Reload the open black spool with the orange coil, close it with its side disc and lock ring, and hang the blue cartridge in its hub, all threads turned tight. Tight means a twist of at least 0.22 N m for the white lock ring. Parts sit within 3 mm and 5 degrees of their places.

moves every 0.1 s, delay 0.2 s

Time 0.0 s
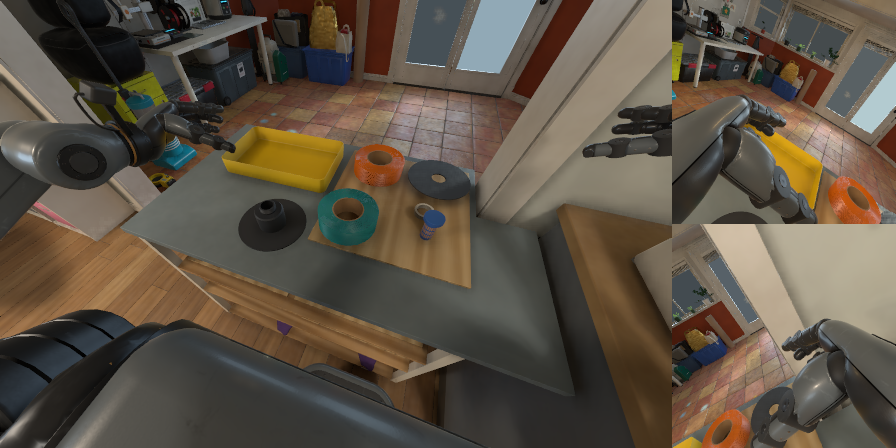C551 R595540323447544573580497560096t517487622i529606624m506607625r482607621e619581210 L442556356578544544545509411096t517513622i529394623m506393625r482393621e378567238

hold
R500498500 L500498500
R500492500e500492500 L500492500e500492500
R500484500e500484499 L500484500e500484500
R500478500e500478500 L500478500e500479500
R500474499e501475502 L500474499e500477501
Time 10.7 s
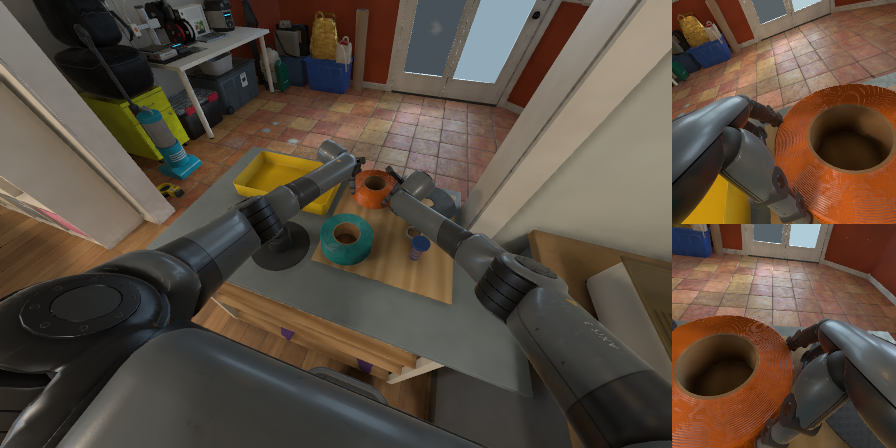C551 R552646406462588529565504576068t514490622i529605624m506544575r487540567e569583286 L517645421528596494482499402067t514510623i529395624m506456575r487460567e458586321

R488499502501497501500t506505502i499490503 Lt507497501i499508502
Rt507505502i499490503 L510499497t507496502i499509503
Rt508506502i499489503 Lt508496502
Ri499488503 Lt508495502i499510503
R487499503t508507501i499487503 L511499496t509494502i499511503
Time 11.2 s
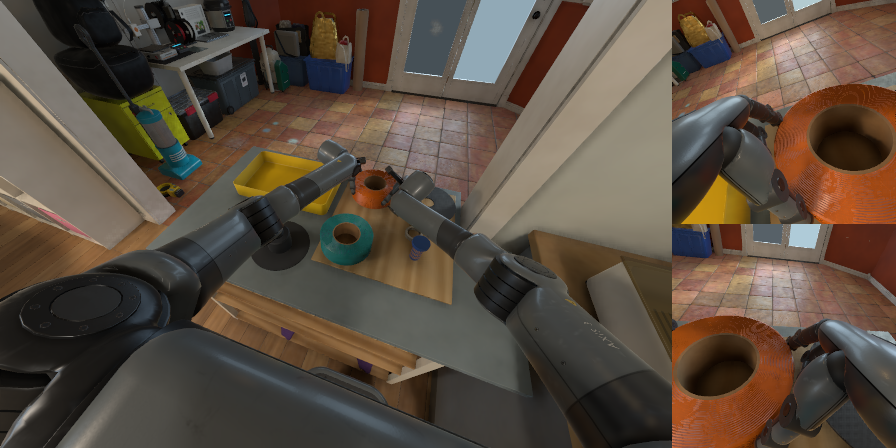C551 R552646406462588529565503576068t514489622i529605624m506544575r487540567e569583286 L517645421528596494483499402067t514510622i529395624m506456575r487460567e458586321

R486497503 L511498496t504493502i499512503m500500499
R486493503t509507502i499486503 L511493496t503487504i499518504m500500497r500500497
R486486503i498485504 L512487496t503485504i499520504
R487476502i498484504e510491502 L511478495t504490503i499516504m500500497r500500497
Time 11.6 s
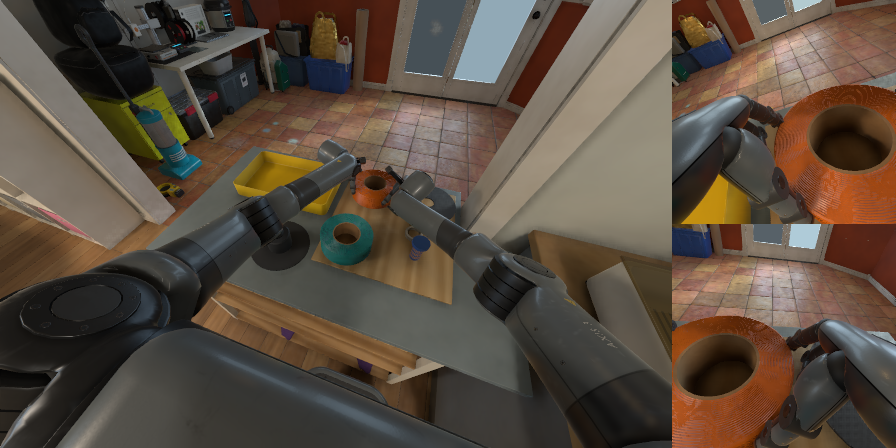C551 R552646406462588529565503576067t514491622i529605624m506544575r487540567e569583286 L517645421528596494483499402067t514510623i529395624m506456575r487460567e458586321

R486468501t509506502i498483504e513489502 L510470493t505493502i499512503m500500497r500500497
R482464497e514490501 L506466490t505494502i499511503m500500497r500500497
R477465494t510507502i498482504e514493499 L501468487t505492503i499514504m500500497r500500497
R469470490i498483503e512496498 L493473483t506493502m500500497r500500497e470504498
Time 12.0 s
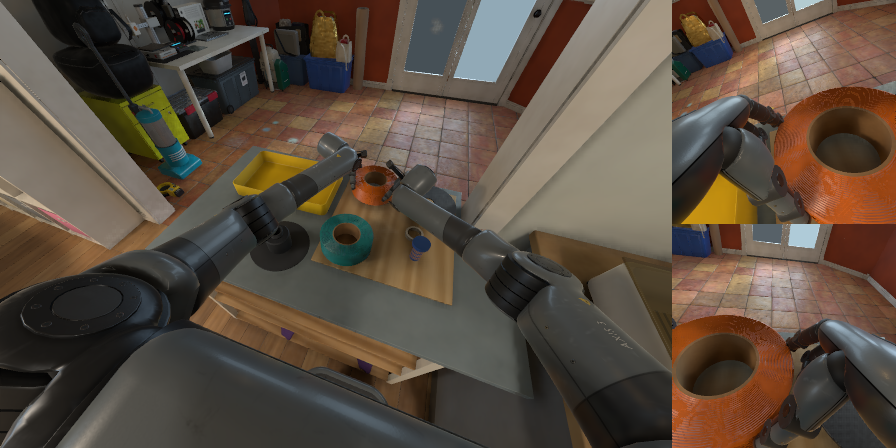C551 R552640405462588529566504575068t515489622i529604624m506544575r487540567e573581285 L517639421528596494484498401067t512509623i529395624m506456571r487460563e455585320

R462476485i498483503 L486479478t506495502i499511503m500500497
R454481479501498501500t509508502i498482503 L478485472500504499500t506487504i499518504r500499498
R449484475 L473490468t506476505i498528504m500499498
R447487473502498502500 L471493467501504499500t506468505i497537504m500499498r500499499
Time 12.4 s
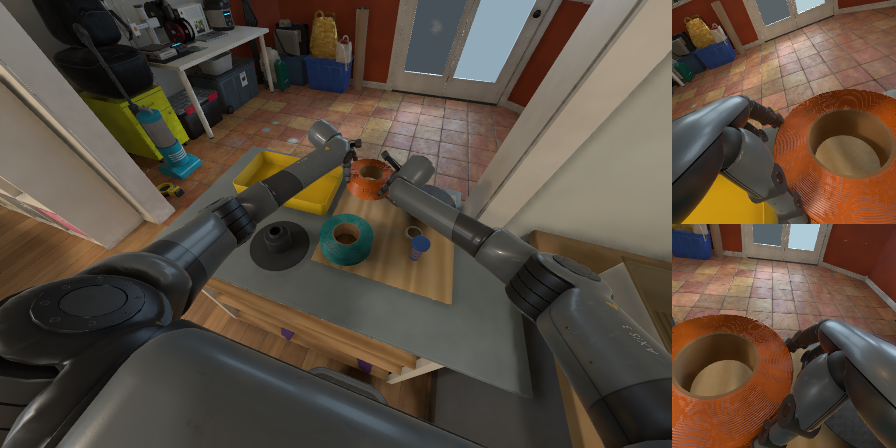C551 R545631401462588529566504575068t516488622i529602625m506544575r487540567e580580283 L511629416527596494484498401068t511511621i529395624m506456567r487460559e442587319

R447487473t509508502i498482503e495506498 L470494466t506471504i497535504m500499498r500499499
R447488473e493504500 L471494466500504500500t507480504i498528504r500499498
R448488472i498481503e490505502 L471494466t507487503i498521504m500500498
R448489472501498502500e486506503 L471494465500505499500t508492503i499517504r500499499
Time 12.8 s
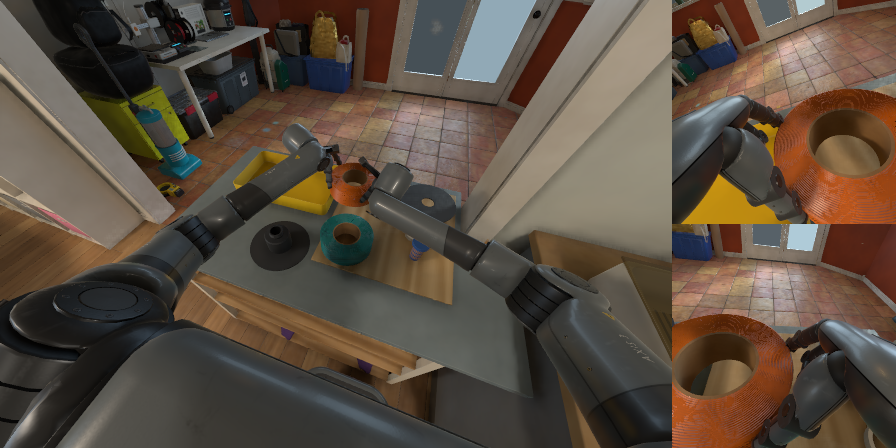C551 R529628389463588530567503574068t516488622i529602625m506544575r487540567e580584280 L495626405528596494483499401064t509506623i529396624m506455565r487458558e423592311

R447488472 L470494465t508495502i499513503
R447488472i498481503 L470495466500505499500t507497502i499511503
R447489472i498480503 L471496466t507496502i499513503m500500502r500500501
R448489472t510508502e477503505 L471495466500505499500t507493503i499516504
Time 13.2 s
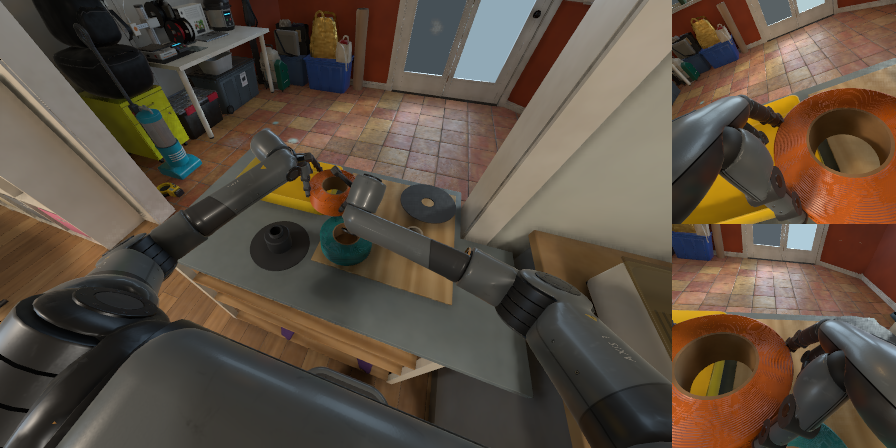C551 R512627378463588530568503573068t516488622i529602625m506544575r487540567e577588280 L478624393527596494482499402065t509506623i529395624m506455563r486457557e407592299

R448488471501498501500e476501506 L471495465t507493503i499515504m500500501
R448488471i498479503e473501506 L471495465m500500499
R448488471e472502504 L471496465499505499500t507495502i499514504r500500499
R448488472502497502500e470501503 L471496466t507486503i498522504m500500501r500501500
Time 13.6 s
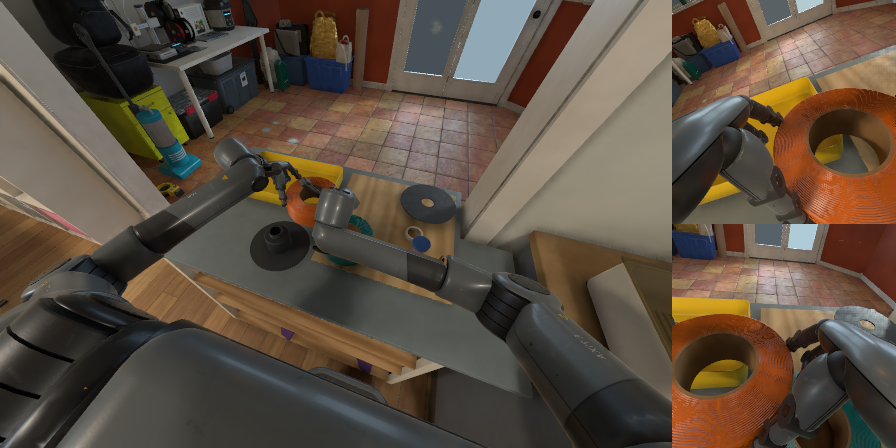C551 R494625365464588530569503573068t516488622i529602625m506544575r487540567e569590281 L461623382527596494481499402066t509507623i529394624m506455565r486457557e393587285

R450489473i498478503e469499503 L473498466500505500500t507474504i497533504
R454492475501497502500e474492507 L477501469t507471504i497536504m500500501
R459496479501497502500e479484512 L482504472t508477504i498531504m500500499r500499500
R468500485e485482512 L490506478t508486503i498523504r500499499
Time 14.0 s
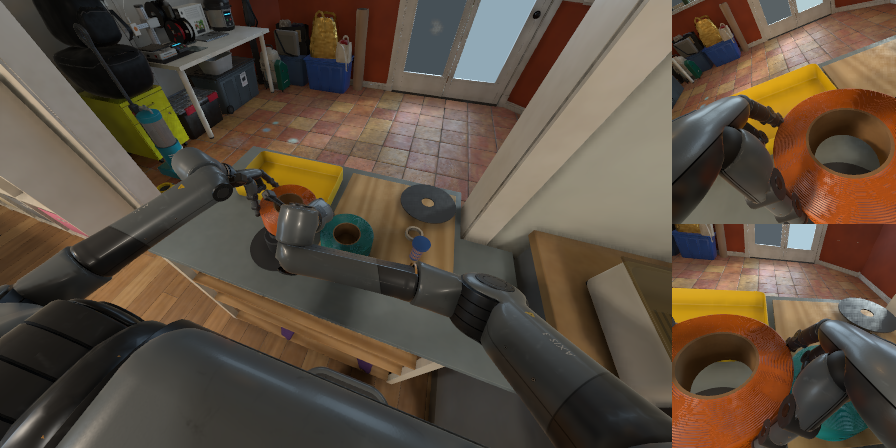C551 R477624354464588531569503572068t516488622i529602625m506544575r487540567e558592281 L444622370527596494480499402064t509506623i529395624m506455565r487458557e383581269

R475501490i498477504e489484510 L497508484t509491503i499518504
R483500495e493487507 L504507488t509495502i499514503
R488499499i498476504e496490505 L509506491t509497502i499512503
Re497493504 Lt509498502i499510503r500500501
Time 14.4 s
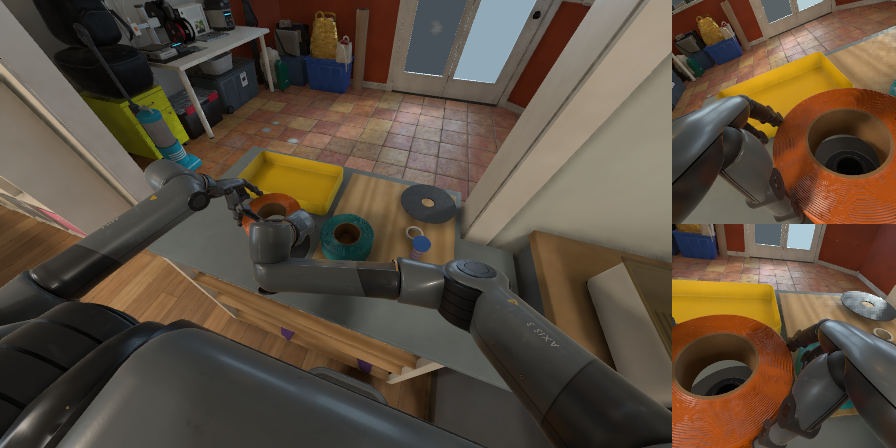C551 R467626346465588531570503571068t516488622i529602624m506544575r487540567e552586285 L434624363527596493480499402064t508506623i529395624m506455564r486457557e381580259

Lt509500501i499510503m500500502r500501502
R490493500i497475503 L511500494t509501501i499509503m500501503r500501503
Li499509503m500501504r500501504
L511500493500504499500t508501501i499508503m500501504r500501504
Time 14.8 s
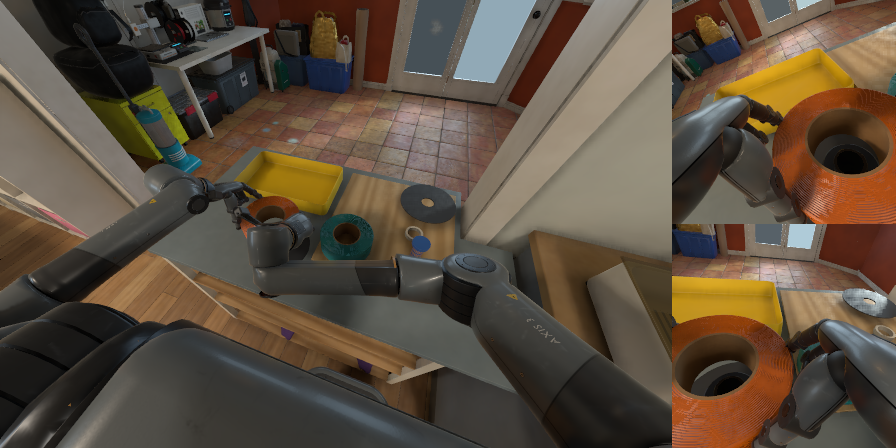C551 R467628346464588531570503571068t516488622i529602625m506544575r487540567e552584286 L433625363527596493479499402066t508507623i529393623m506455564r486457557e381580258

R491495500501497501500e497494503 L511501494t509497502i499511503m500500504r500501504
R492496499e496491505 L511504493499503498500t509486504i499521505r500501502
R492498499501497500500e496490505 L512508492499503497500t508472505i497534505m500499500r500500499
R493501499501497498500e495490505 L512511491499503497500t509458504i496547503m500500497r500500497
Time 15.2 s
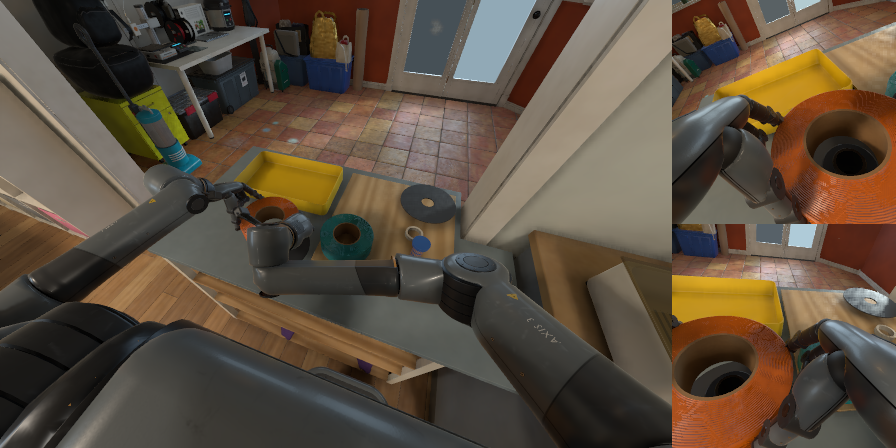C551 R466628346464588531570503572069t516487622i529601625m506544575r487540567e552584287 L434626363528596493478499402070t508511621i529392623m506457569r487459562e381580258

R492504499e494492504 L513513491499504498500t509458504i496546502
R492505500502497500500t510509502e494492504 L512514491499504498500t509467505i497537504m500500497r500500497
R492508500e495492504 L512515493t510476505i498529504m500500497r500499497
R491511501e495495502 L511518493t510485504i498523504m500500497
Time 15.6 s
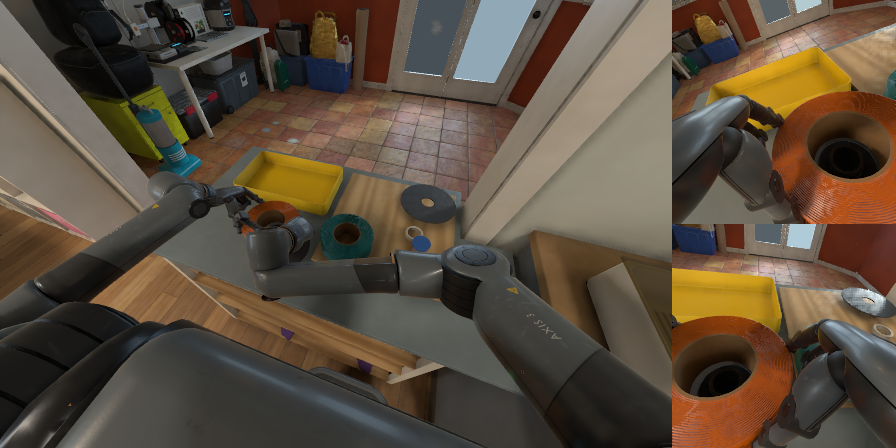C551 R467631345467590530570502571069t516487621i529601625m506544575r487540567e551581288 L434630362531595492479499402066t506508622i529396624m506456568r487459560e382582257

R491514501 L511520494t511490504i499518504m500500497r500499498
R491516501 L511522494t511493503i499516504m500499498r500499499
R491516500i498475503 L511522494t511496503i499513504
R491513500 L511519494t510496502m500499501
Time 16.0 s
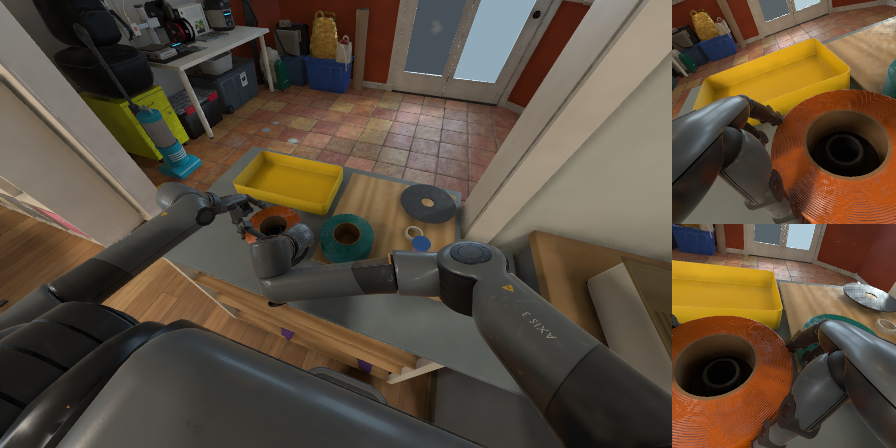C551 R467638345468590530570501571068t517487622i529601625m506544575r487540567e550580288 L434637362531595492479498402067t506508622i529393623m506456564r487458557e383585257

R490508500 L511514494t510497502i499512504m500500502r500500501
R490503501 L510509494t510492503i499515504m500501503r500501502
Re496504497 Lt509481505i498525505m500501503r500501503
R491495500t509508502 Lt509468506i497537505m500500501r500500501
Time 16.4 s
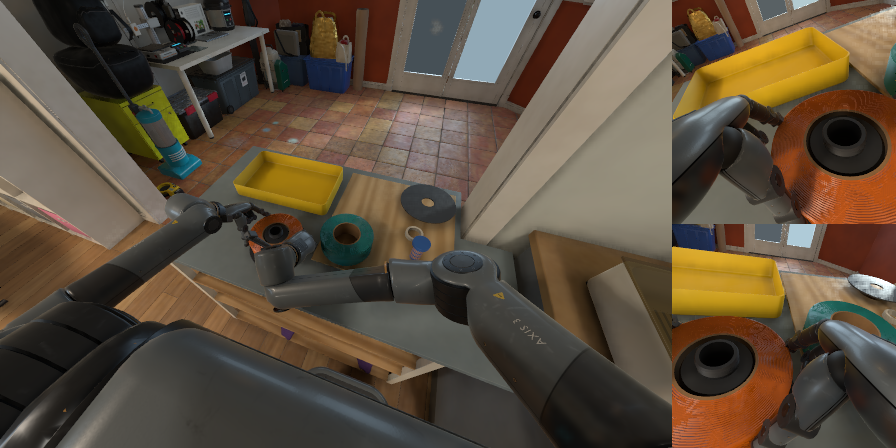C551 R467646345468590530570501571068t517487622i529601625m506544575r487540567e549583287 L435646361531595491478498402071t507511621i529392623m506455564r486457557e385587257

L511502494t509465506i497541504m500499499r500499499
Lt509473506i497534505m500499498
Rt509507501i498476503 Lt507484504i498523505
R492494500i498477503 L509502495t503496501i500507502m500501500r500500501
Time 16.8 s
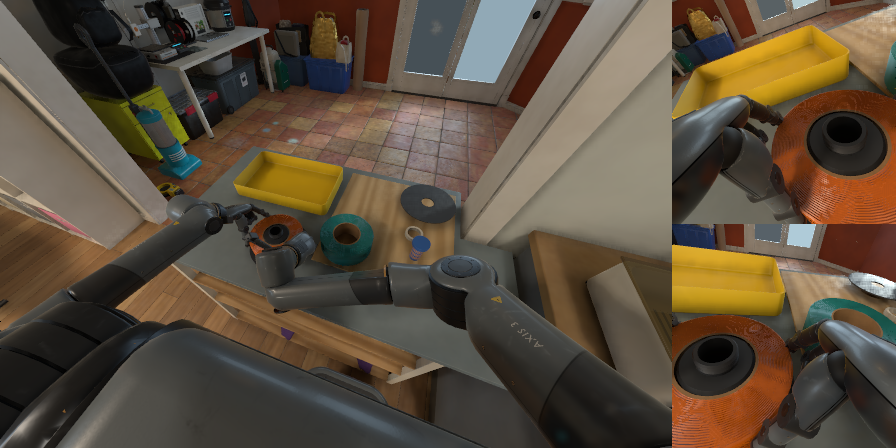C551 R467647345468590530570501571069t517487622i529601625m506544575r487540567e549585286 L434646362531595491478498402067t507507622i529393623m506455566r487458559e385588257

R493495500 L507501496t500501500i500501500m500501502r500501501
R497496499t508505501i498479504 L503500498t501501499i500501500
R502495498 L498497501t501502499i500501500m500500501
R505490497t505506501i498481503 L495490503t502503500i500501501
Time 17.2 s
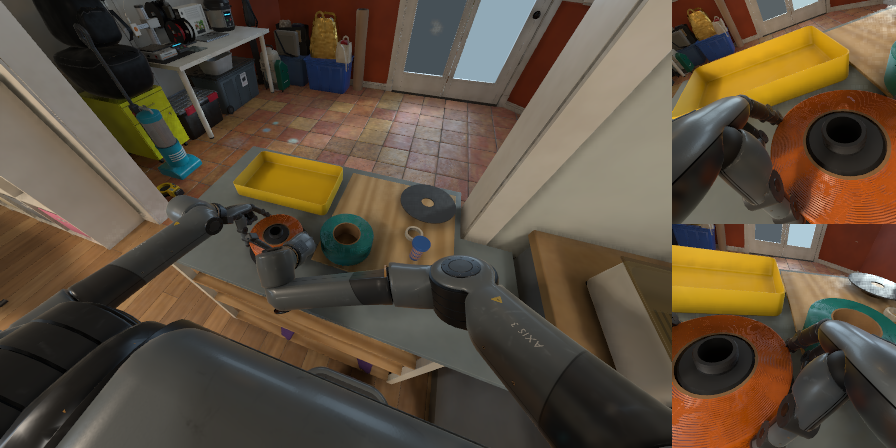C551 R467647345467589531570501572068t518487621i529601625m506544575r487540567e549585286 L435646362532595491478499403068t506508622i529391622m506456566r487458558e385588257

R506484497t503506501i499487502 L494481503
R505474498t500504501i500498500e511490506 L495471502t503501500
R504466499t498505502i500504499e510486508 L498465502r500500501
R507465502t495498501i502516498 L505466502t506500501i500502501m500500504r500501504
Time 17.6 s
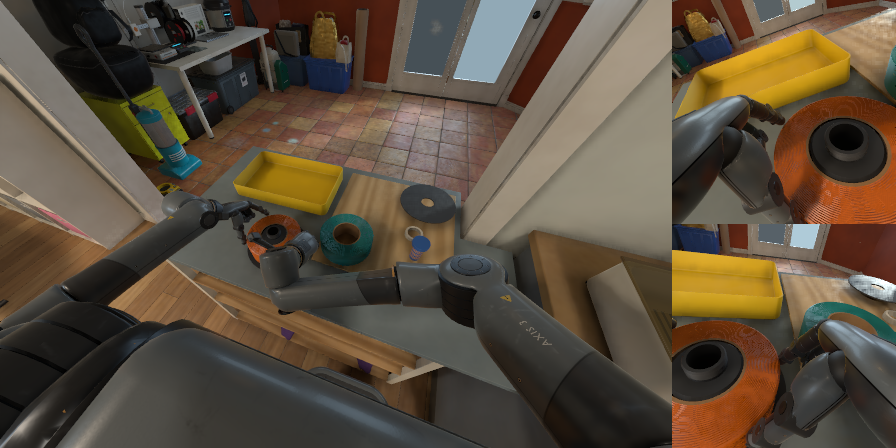C551 R469644344466589530568501573055t524492622i527582629m506544575r487540567e553585286 L432643363532594491476499403071t506511621i529391622m506456567r487458559e384585258

R514471506500501500500t494499501i502518497 L514471504t507500501i500504501m500500506r500501505e496490509
R525481511500502500500t495496499i502518496 L525481508499501499500t507500502i500504502m500500506r500501505
R535490516499503500500t497499499 L534491511499501498500i500503501m500500504r500501504
R543498519499504500500t499499500e531494497 L541499513499501497500t503500501m500500503
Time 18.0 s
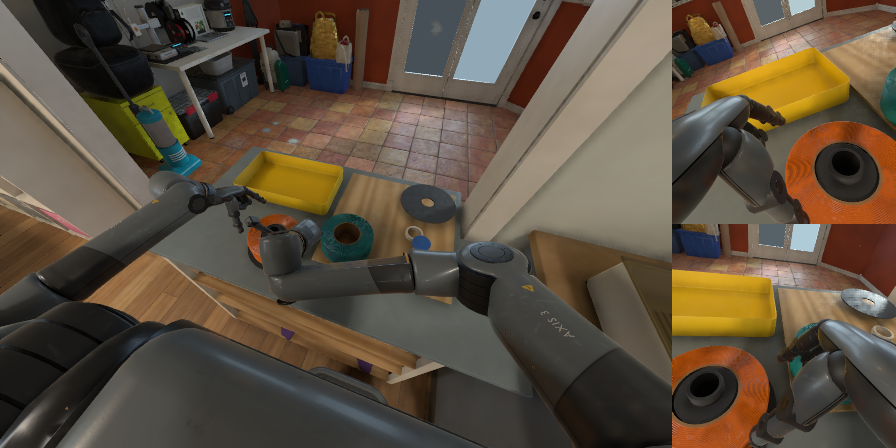C551 R473630345466589531568501573059t519492623i528591628m506544575r487540567e559579289 L435629364532594491476499403070t511511622i529393623m506456570r487459562e382580260

R546504521500504500500e532494495 L545504514499501497500t502499501i500502501r500500502
R547505521500504500500e531496493 L547506514499501497500t501499500
R548505521499504500500t500501501i500503499e530497492 L547506514499500497500
R548505521499504500500e529496491 L547506514500500496500
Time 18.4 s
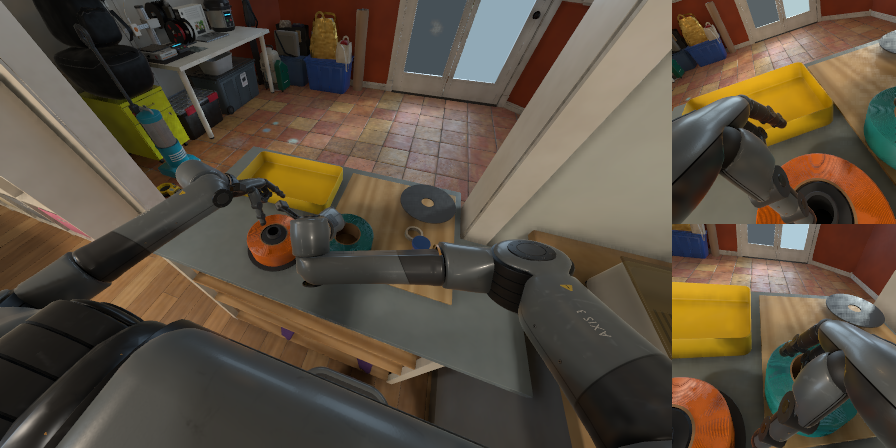C551 R489628352467589532572502569064t517490623i528597626m506544575r487540567e571577288 L451628369535593489474498403068t516511622i529396624m506456574r487460566e385583271

R548505521500504500500e526495491 L547506515500501496500
R548504521500504500500e524495490 L547506515499501497500
R548505521500504500500t500502501i500503499e522495490 L547506515499500497500
R548505521500504500500t500505501i500499500m500500499r500500499e520495491 L547506514500500497500
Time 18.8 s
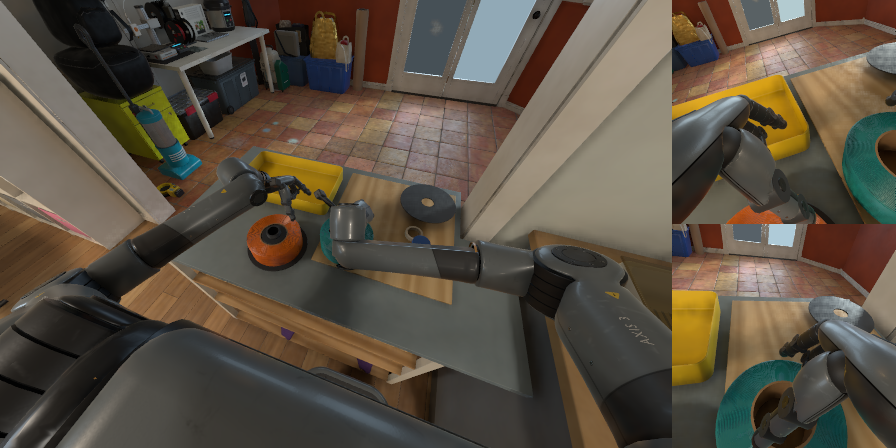C551 R510630362469589533576502565062t517491623i528597626m506544575r487540567e583575284 L472630376539591487473498404067t517510622i529397625m506456575r487460566e394591284

R548504521500504500500t500501500i500503499m500501500r500501500e518495491 L547506514500501497500
R548504521500504500500t500504501i500499500m500500499r500500499e515496492 L547506514499501497500
R548505520500504500500t500509502i500495500m500500497r500500497e513496493 L547506515499500497500
R548505520500504500500t500501500i501505499m500500501r500500501e510496495 L547506515500500497500
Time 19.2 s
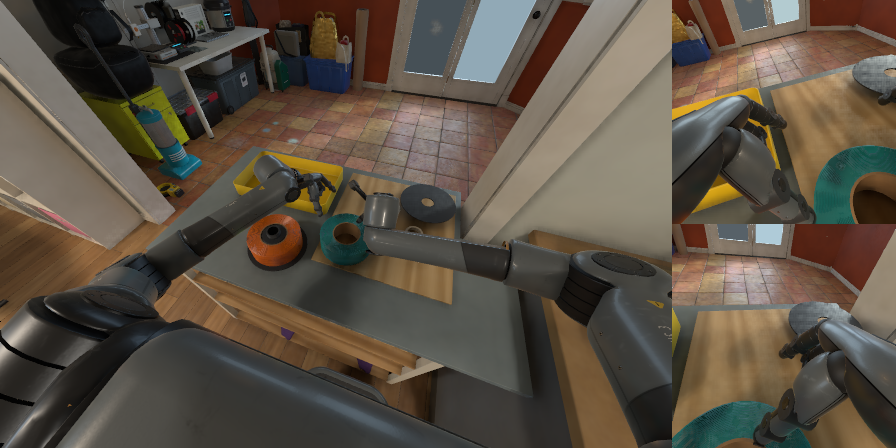C551 R531632371470589535580503561057t517495624i528593627m506544574r487540566e592573280 L492633382542589485471497404067t517510622i529397625m506456575r487460566e408597295

R548504521500504500500t500505501i501503500m500500499r500500499 L547506515500500497500
R547504521500504500500t500495498i501511497m500500502r500500502 L547507514499500497500
R547505521500504500500t500499500i501504499 L547507514499500497500
R548505521500504500500t500509501i500493501m500500499r500500499 L547506515500501497500
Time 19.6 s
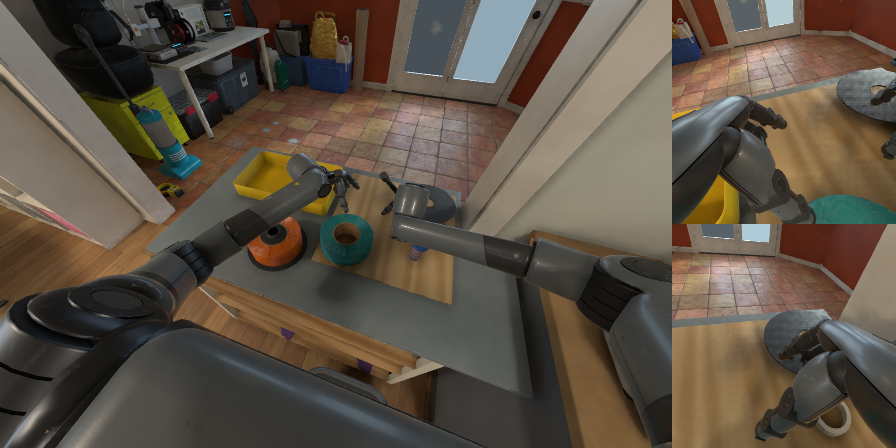C551 R552634380472589536583503556054t517499625i528594627m506544574r487540566e597572278 L513635388545587483470497405067t517510622i529397625m506456575r487460566e424600304

R548505520500504499500t500498499i500500499m500500501r500500501e499497502 L546507515500501497500
R545506519500504499500t500508501i500492501m500500499r500500499e496497504 L545508514499500497500
R542507518500504500500t500515501i499486501m500500497r500500497e492501507 L542510513499500497500
R534509515500503500500t500498499i500502499m500500501r500500501 L533512510
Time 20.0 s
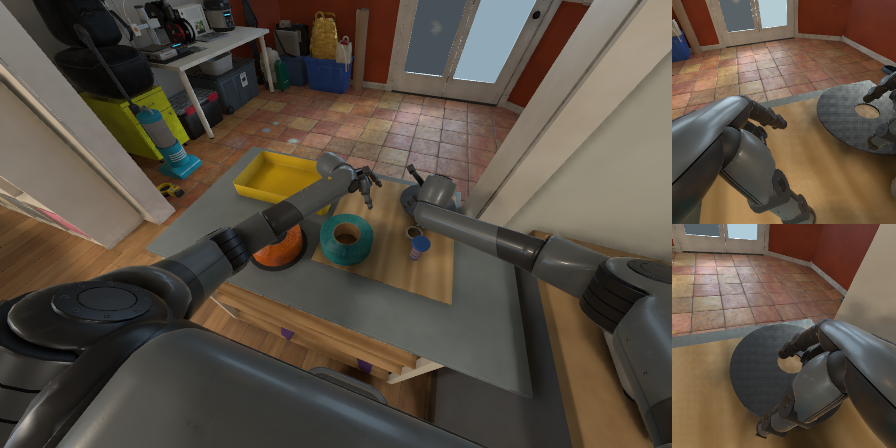C551 R572637389475589537586503551048t517503625i528592627m506544574r487540566e597571277 L534638395549585481469496405067t517510622i529397625m506456575r487460566e443598312

R524511511500502500500t500490498i501508498 L524514507500500498500
R513510506 L513512504
R505508502 L505509503
R501504500 L500505501
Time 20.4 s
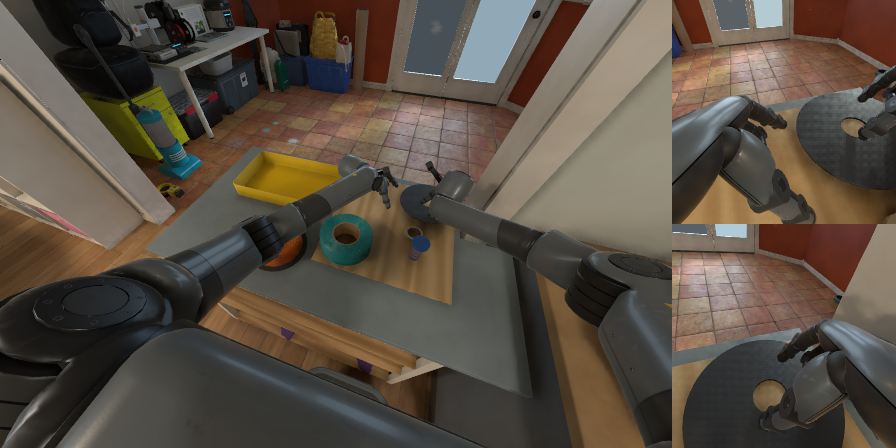C551 R587641396476589538588504547047t517504625i528591626m506544574r487540566e593572280 L549643399551583479468496405067t517510622i529397625m506456575r487460566e459593315

hold
hold
L500500500
hold
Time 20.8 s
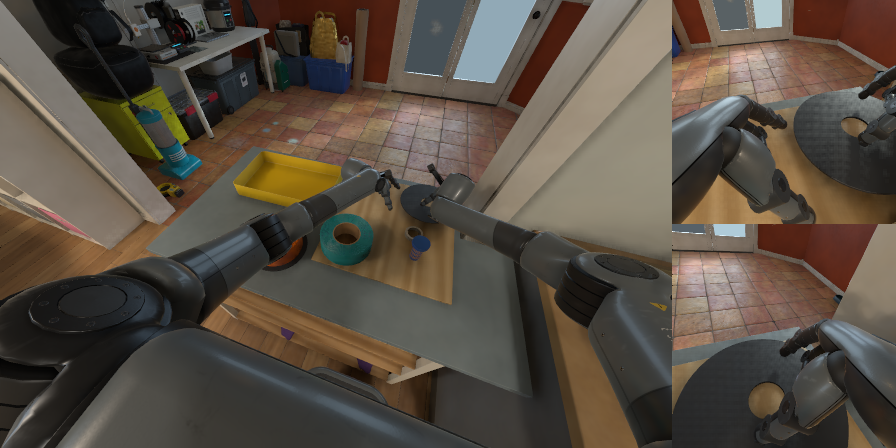C551 R589643397476589538588504547058t517496624i528597625m506544575r487540567e592574280 L550645400552583479468497405067t517510622i529397625m506456575r487460566e463593315

R499502500500501500500 L500502500500499500500
R499503500 L500505499
R499506499499502499500 L501510499500499500500
R500508499499503499500 L501513499499498501500
R500508500 L502512498
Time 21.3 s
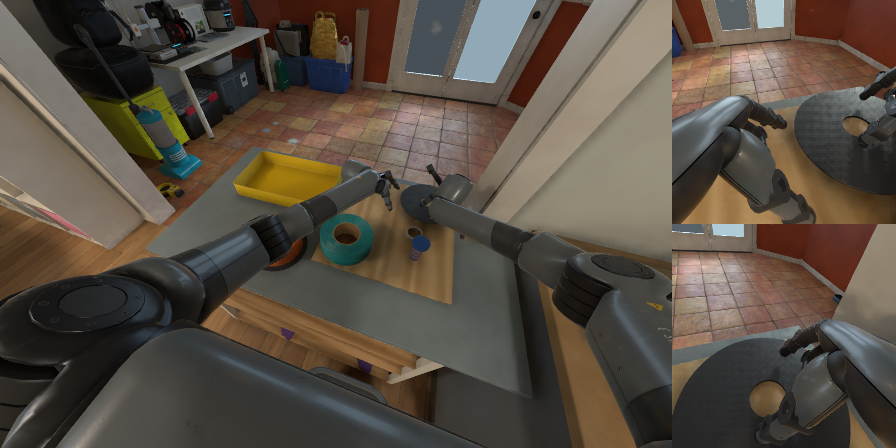C551 R589644397476589538589504546058t517496624i528597625m506544575r487540567e591574281 L550646400552583480469497405067t517510622i529397625m506456575r487460566e463593315

R499506500 L501511498
R497506497 L501508499
R494506495 L501505500
R492506493t498501500
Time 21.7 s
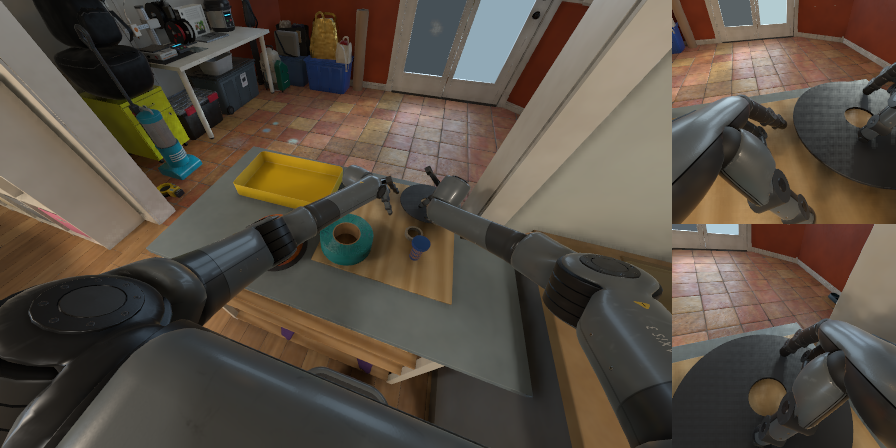C551 R589646397478590538590504544060t518494623i528597625m506544575r487540567e589576282 L551651399552583480471496405067t517510622i529397625m506456575r487460566e466593314

R489506491t497501500 L501501500
R487506489t496501500
R486506489e506500496 L501500500
R487506489t495500500e505499497 L501500500
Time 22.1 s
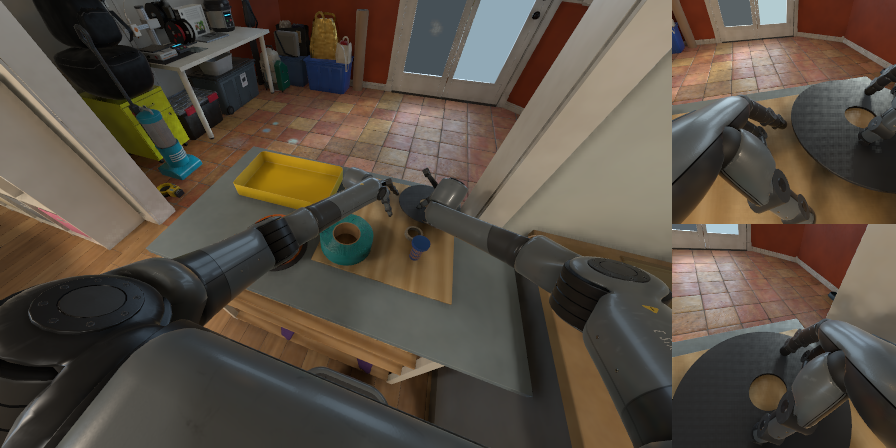C551 R586646394478590538590504544059t520495624i528598625m506544575r487540567e591576280 L551653399552583480471496405067t517510622i529397625m506456575r487460566e466593314

R487506490t495500500
R491506492t495500500i500497501 L501501500
R493506494
Ri500495501
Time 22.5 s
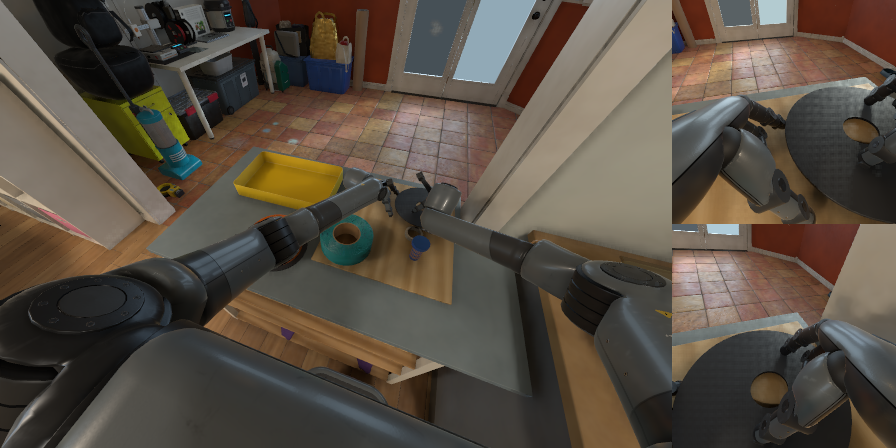C551 R581646390478590539590503544059t517496624i528599625m506544575r487540567e594576278 L551653399552583480471496405067t517510622i529397625m506456575r487460566e467593314

Rt499500500i500496501
Rt501506501i499492501m500500498r500500499
Rt501511502i499488502m500500497r500500497
Rt501514502i499485502
Rt501512502m500500497r500500497
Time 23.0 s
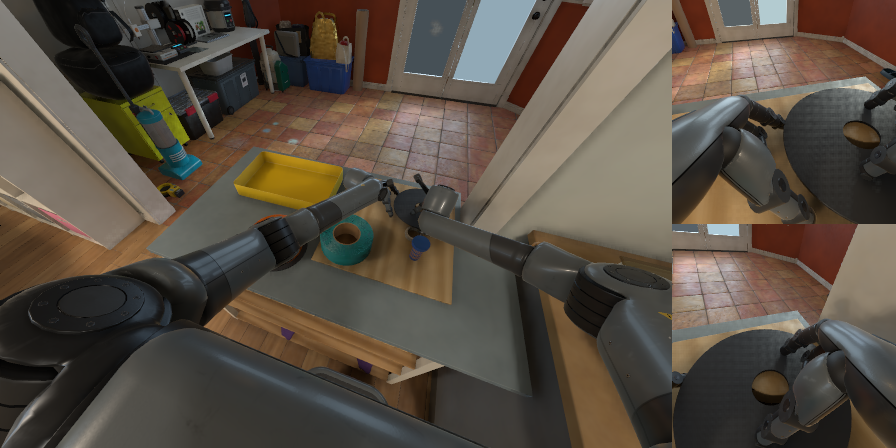C551 R580646389478590539590503544060t516495624i528599625m506544575r487540567e595576278 L552653399552583480471496405067t517510622i529397625m506456575r487460566e467593314

Rt501508501i500492501m500500497r500500497
Rt500505500i500496500m500500497r500500497 L501502502
Rt500503500i500498500m500500497r500500497
Rt499501500i500499500m500500497r500500497
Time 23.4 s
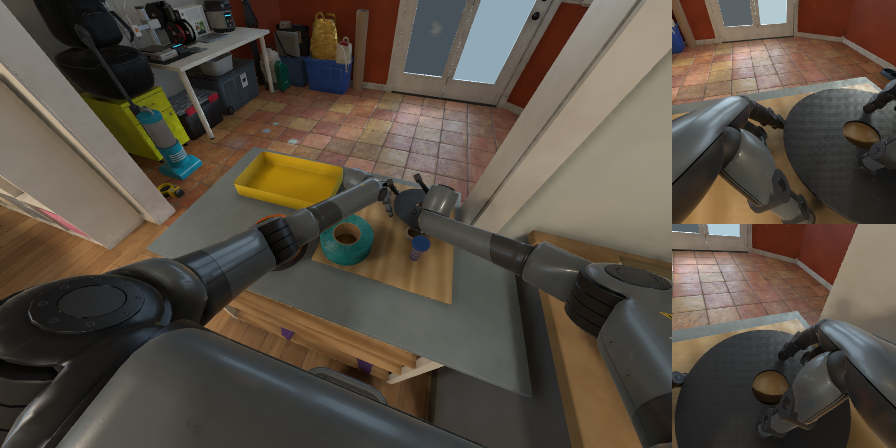C551 R579646389478590539590503544049t517502625i527590626m506544571r487540563e595576278 L552653399552583480471496405067t517510622i529397625m506456575r487460566e467593314

Rt499500500i500501500m500500497
Rt499498500i500503500r500501498
R499508499t499497499i500504499m500501500r500501500
R498507498t499496499i501505499m500500502r500501502
R496506496m500500503r500500503
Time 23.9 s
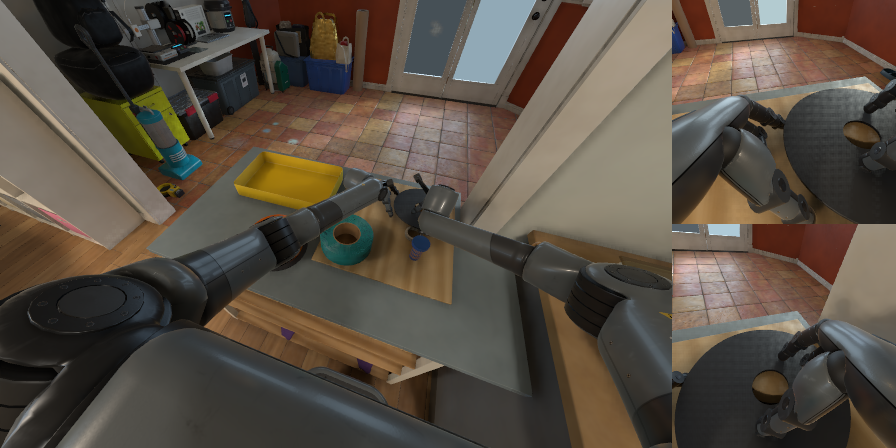C551 R579646389478590539590503544049t518502625i527590626m506544567r487541559e595576278 L552653399552583480471496405067t517510622i529397625m506456575r487460566e467593314

R494505494m500499503r500499503
R494501494t499498500i500501500m500500503r500499503
R496496495
R501492494500500500500m500500502r500500502
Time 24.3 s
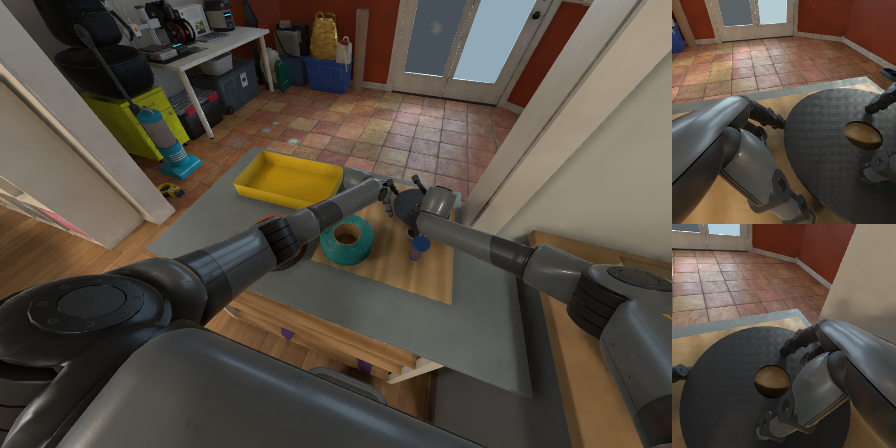C551 R577646387478590538590503544055t518499624i528597625m506544570r487541562e595576277 L552653399552583480471496405067t517510622i529397625m506456575r487460566e467593314

R507490489501501501500t499498499i500501500m500500504r500500504
R512493480503502502500t500498499r500500503
R512498478503502502500e521497481
R508501487t500499500
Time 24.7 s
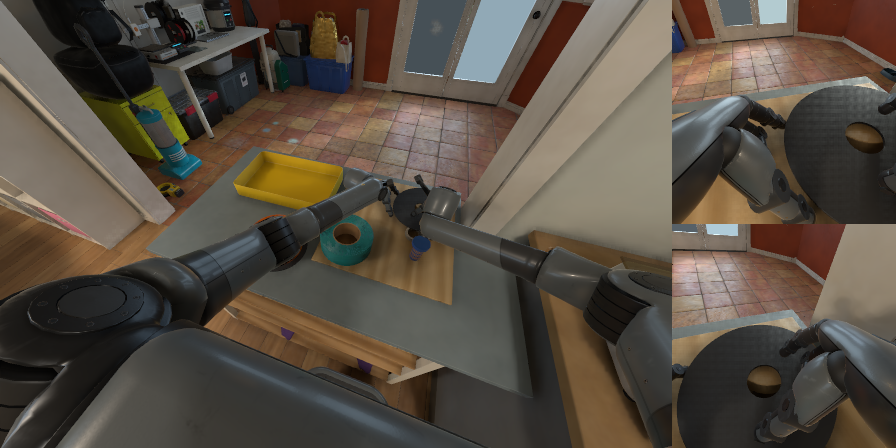C551 R579643383478589539590503543057t517497624i528596625m506544573r487540566e599575274 L552653399552583480471496405067t517510622i529397625m506456575r487460566e467593314

hold
hold
R502501497501500500500 L499500501501500499500t500498501i500502500
R505501491503501499500 L500499501
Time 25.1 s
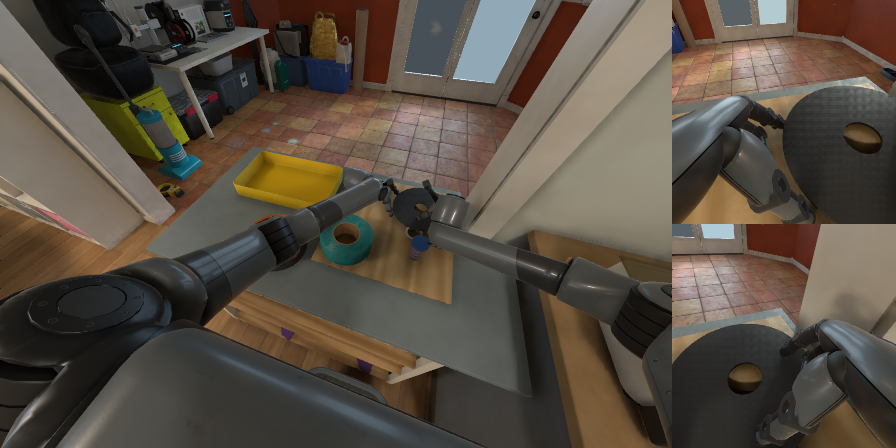C551 R581643379477588542591504542059t517495624i528597625m506544575r487540566e605574269 L552653399551583480471496405067t517510622i529397625m506456575r487460566e467593314

R510503484505502499500 L501499502503501498500i500501500
R513505479507502498500 L501500504504501496500
R514506478507502498500 L500501504504501496500
R512507480507502499500 L499500504503501497500
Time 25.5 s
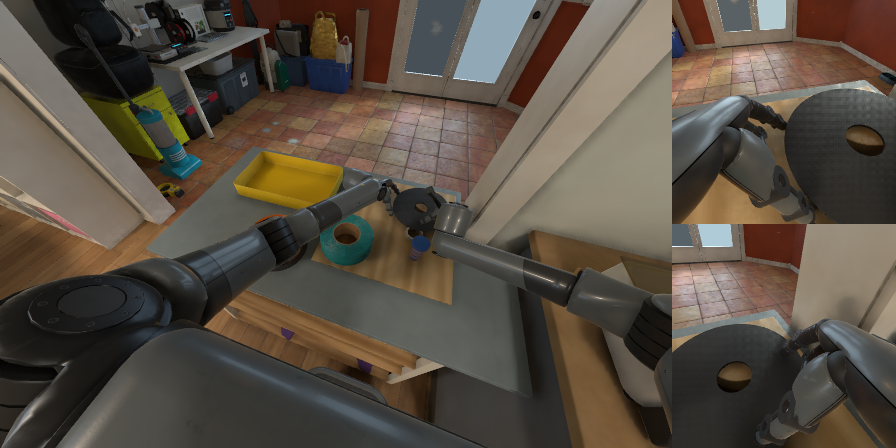C551 R584643374480586547592500540059t517495624i528597625m506544575r487540566e607575266 L552653400553583482470499405064t517509623i529399625m506456575r487460566e467593314

R509510487505502499500 L499500503502501498500
R505514494e500505496 L500500501
R501514500501500500500e496505502 L501500500501500499500
R498512503e495506503 L502501499
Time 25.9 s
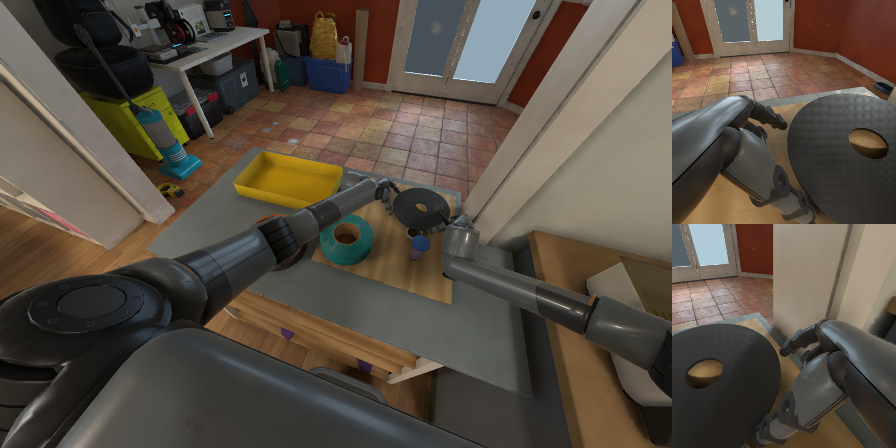C551 R589647367483582554593495537059t517495624i528597625m506544575r487540566e611578257 L552653401557581485468504405064t517508623i529399625m506456575r487460566e467593314

R496508504e494505505 L503500497
R495504505 L505500495
R496500504 L504500495
R496500503 L503500496
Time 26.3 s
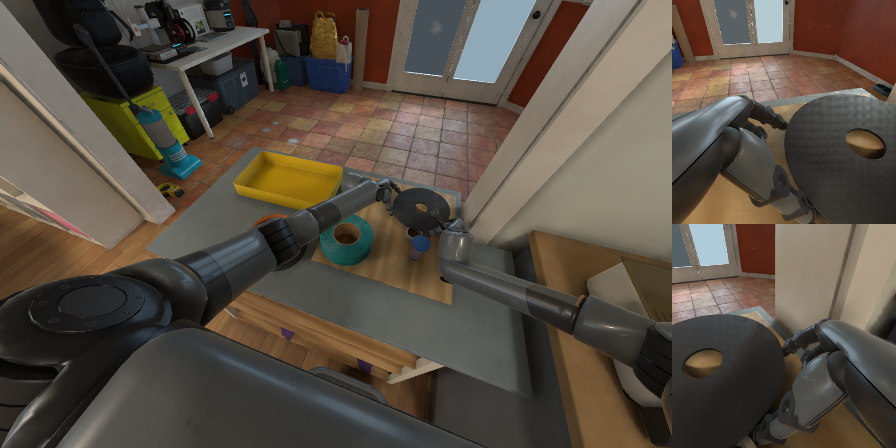C551 R588652369483582555593495537059t517495624i528597625m506544575r487540567e610580258 L553653401557581485468505405064t517508623i529399625m506456575r487460566e467594313

Li500502501
L503499498i500504501
hold
Li499506502
Ri500497501
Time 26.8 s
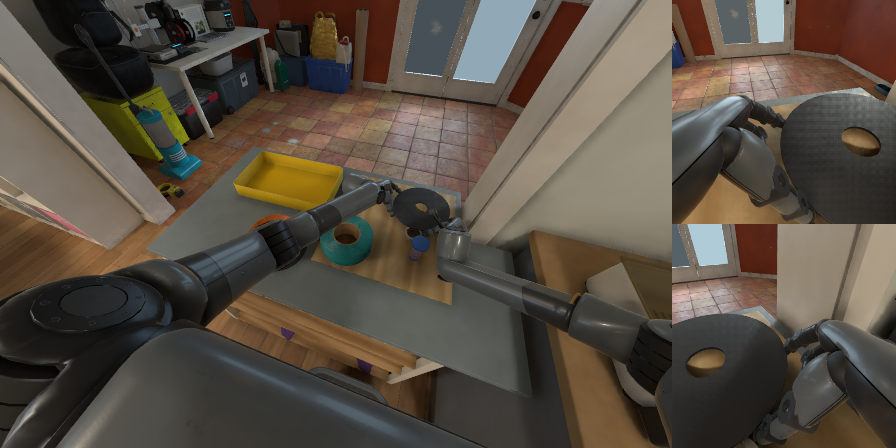C551 R588652369483582555593495537060t517495624i528599625m506544575r487540567e609581259 L553653400557581486469505405066t516508623i529396624m506456575r487460566e467595313

L503501498t501500500
L504502497i500506502
R497498501i500496500 L504500497i499506502
R497496501 L503497497
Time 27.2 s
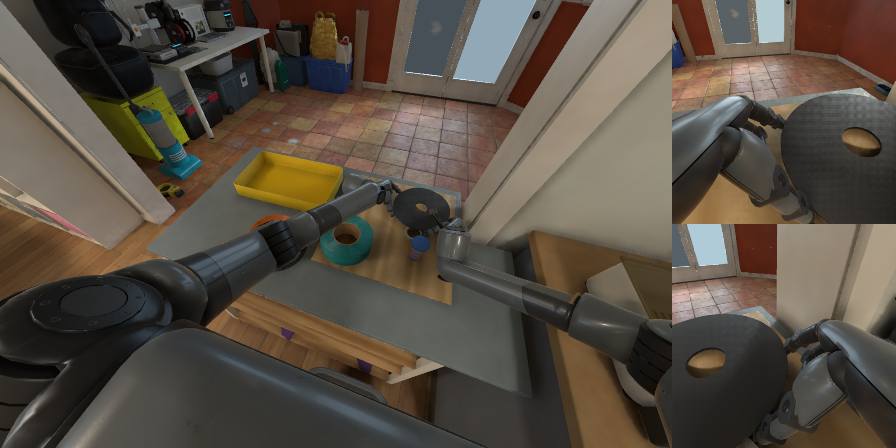C551 R588652369483582555593495537060t517495624i528599625m506544575r487540567e609581259 L554653400557581486469505405065t516509623i529397625m506456575r487460566e467594313

R496490502i500495500 L502490497i499507501
R495484503 L501483498
R494479503t501501500 L500479498
R494477502 L499478498
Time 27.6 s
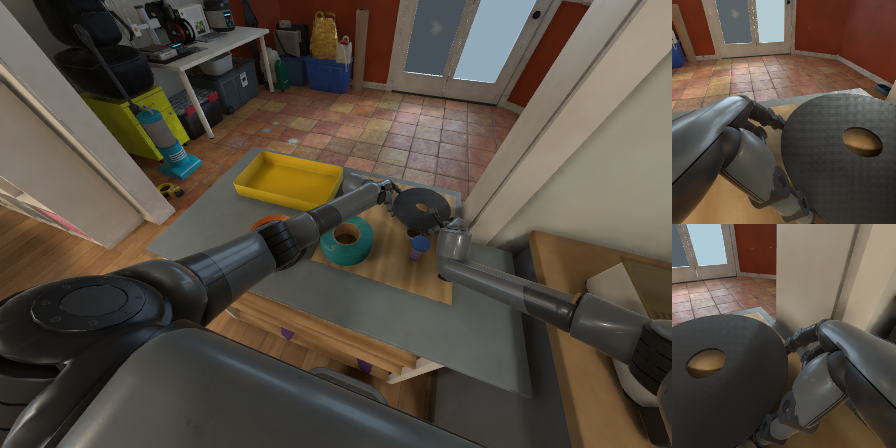C551 R588650369483582555593495536060t516495624i528598624m506544575r487540567e609580259 L553652400557581486470505405065t517509623i529398625m506456575r487460566e466595312

R495481502 L500482498t500498501i499506502
R496488502i500496502e502492504 L501488498
R497494502 L502494498
Rt502501500
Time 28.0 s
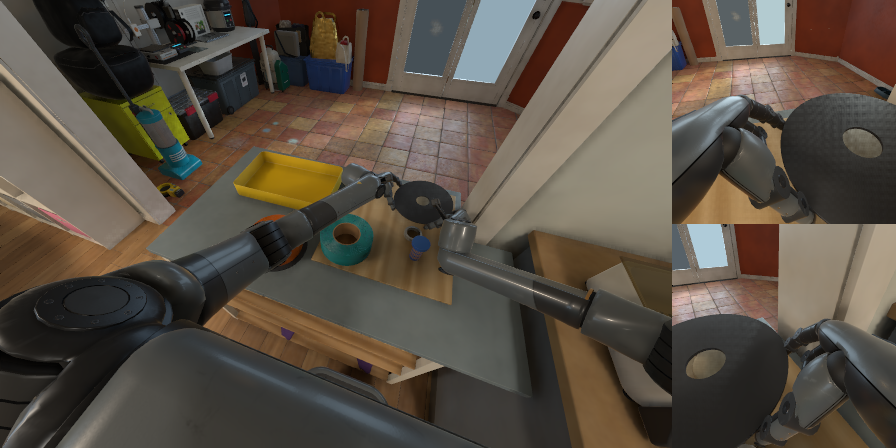C551 R587642370483582555593495536059t516495623i528597624m506544575r487540567e611577259 L553644400557581486470505405065t517509623i529399625m506456575r487460566e462596313

hold
Ri500495501
Ri499494501 Lt501499501
R497498501
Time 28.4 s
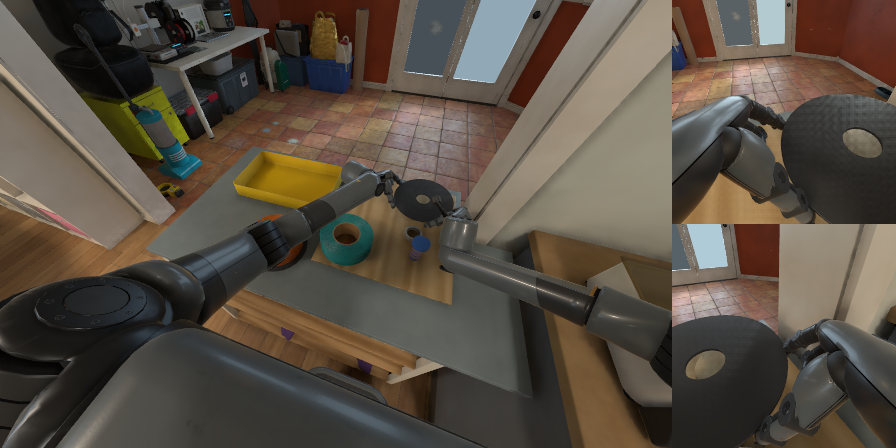C551 R586641370483582555593495536059t517495623i528598625m506544575r487540567e611575259 L552642400557581486470505405064t516508623i529399625m506456575r487460566e461596313

R497497502 L503498497
R496494502 L503494497t501500500
R495490501t501502501i500495500 L501490496
R491487500500498500500 L496487495500501500500
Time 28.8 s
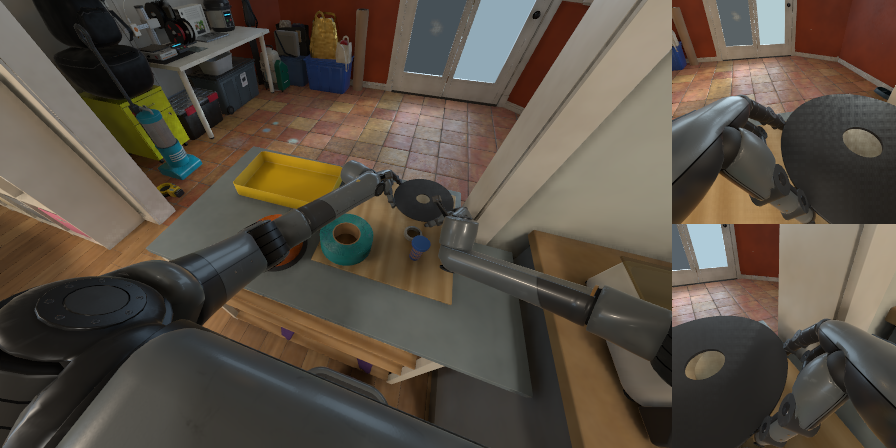C551 R586640370483582555593495536059t517495623i528597625m506544575r487540567e611575259 L552642400557581486470505405064t517508623i529399625m506456575r487460566e461596313

R485486498 L490486493500500500500
R477486497500497500500t501503501 L481487490500499500500
R470488495500496500500i500496501 L472489487499499500500
R463492493499495500500i500497501e496499507 L464493484499498500500t501500500
